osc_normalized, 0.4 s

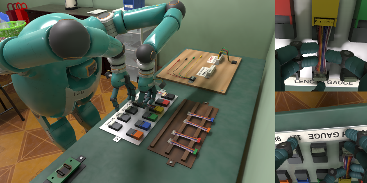R 321 46 27, 12 -4 -99, -2 100 -4, 76, tips 0 -47 146, 12 46 147, -12 46 147. L 401 101 12, 1 -1 -100, 7 -100 1, 8, tips 0 14 129, 12 -11 131, -12 -11 131. Base. Camera 804 -480 532, -52 67 -54, 81 59 -4

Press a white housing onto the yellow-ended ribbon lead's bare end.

[0.033, 0.000, -0.007, 0.000, 0.000, 0.000, -0.21, 0.000, 0.000, 0.000, 0.000, 0.000, 0.000, 0.000, 0.000, 0.000, 0.003, 0.001, 0.004, 0.052, -0.003, -0.013, 1.00, 0.000, 0.000, 0.000, 0.000, 0.000, 0.000, 0.000, 0.000, 0.000, 0.000, 0.000, 0.000]
